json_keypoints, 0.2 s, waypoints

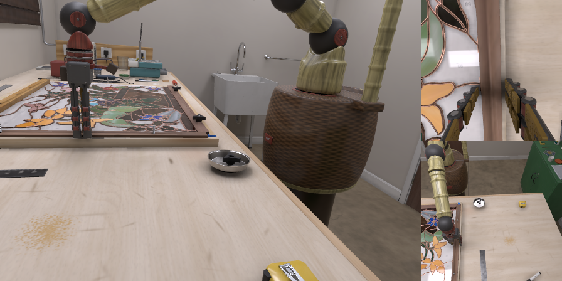R 828 120 951, 0 0 -100, 0 100 0, 50. Camera 701 966 1209, -26 -91 -32, -97 24 9
{"arm": {"points": [828.5, 119.4, 1070.8, 828.6, 84.9, 950.7, 828.3, 154.6, 950.9]}}

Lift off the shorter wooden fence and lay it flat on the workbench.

{"arm": {"points": [828.7, 119.1, 1070.7, 828.7, 95.6, 950.6, 828.6, 143.3, 950.8]}}
